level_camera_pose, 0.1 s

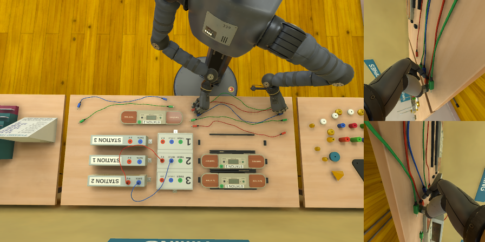R 78 1248 263, -65 71 -29, 40 -1 -92, 10, tips 14 29 124, 15 64 125, 6 44 74, -10 41 66, -21 39 60. L 573 1248 272, 71 71 -5, 6 0 100, 8, tips 11 -31 124, 15 -64 125, 6 -43 74, -10 -40 66, -22 -40 59. Base. Camera 1261, 0 99 15, 100 0 0
R519812316435571471540499408010t500500500i500500500m500500500r500500500l500500500 L643812318571571495506500600008t500500500i500500500m500500500r500500500l500500500 B500500500

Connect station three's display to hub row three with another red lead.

R519812316435571471540500408000t502511497i502490497m500500497r500500497l500500497 L643812318571571495506500600009t506500501i500502500
